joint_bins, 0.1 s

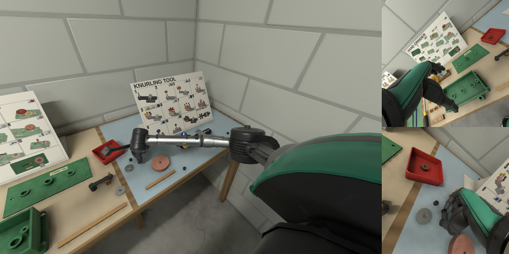R joints 57 38 -70 92 28 -71 68, 569 -149 851, -1 0 -100, 98 -20 -1, 1, tips 18 34 106, 19 57 108, 7 43 66, -10 41 59, -21 40 53. L joints 39 61 -14 130 58 -97 41, 439 264 1102, 0 0 -100, -100 0 0, 96, tips 15 12 123, 21 -106 124, 4 -106 125, -13 -107 122, -28 -104 102. Torso joints 299. Base. Head -38 34. Camera 101 -54 1369, 61 -51 -61, -61 -79 4

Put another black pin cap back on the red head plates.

130 129 130 131 130 125 127 0 128 128 128 128 128 128 128 128 128 128 128 128 128 128 128 128 128 128 128 128 128 128 255 128 128 128 128 128 128 128 128 128 128 128 128 128 128 128 128 128 128 128 128 128
